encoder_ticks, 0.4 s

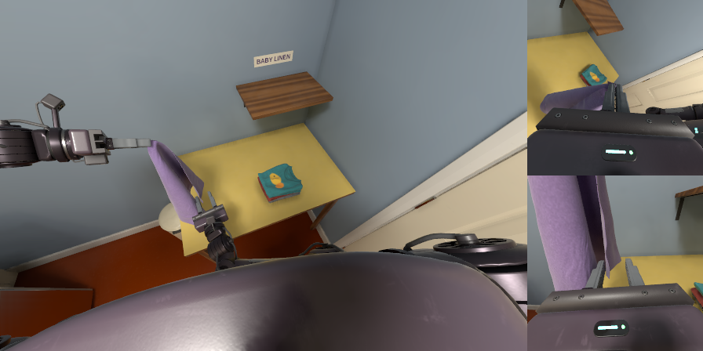R joints 13 -4 -85 65 64 -7 23, 465 160 230, 96 28 -7, 28 -96 0, 37. L joints 18 65 2 108 -70 32 96, 488 228 515, 29 -87 -41, -58 -50 65, 2. Torso joints 942. Base. Camera 124 -9 841, 54 -10 -83, -18 -98 0
2200,2000,1086,2784,2771,1965,2312,37,2252,2793,2072,3274,1252,2406,3141,2,942,0,0,2048

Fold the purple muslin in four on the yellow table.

2222,1994,1057,2765,2785,1940,2337,30,2253,2793,2071,3273,1252,2407,3141,1,942,0,0,2048
